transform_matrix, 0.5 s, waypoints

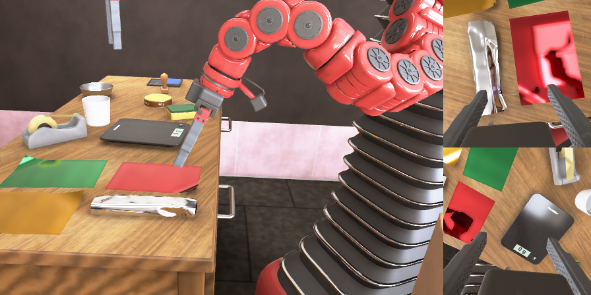R 687 -188 270, 0 0 -100, 0 -100 0, 80. L 601 72 100, 36 -19 -91, -46 -89 0, 80. Camera 783 663 378, -37 -84 -40, -92 38 5
right matrix: 1.000 -0.001 -0.003 0.687 -0.001 -1.000 0.001 -0.188 -0.003 -0.001 -1.000 0.270; gripper: 0.080
left matrix: 0.814 -0.457 0.359 0.601 -0.418 -0.889 -0.186 0.072 0.404 0.001 -0.915 0.100; gripper: 0.080

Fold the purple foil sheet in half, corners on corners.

done
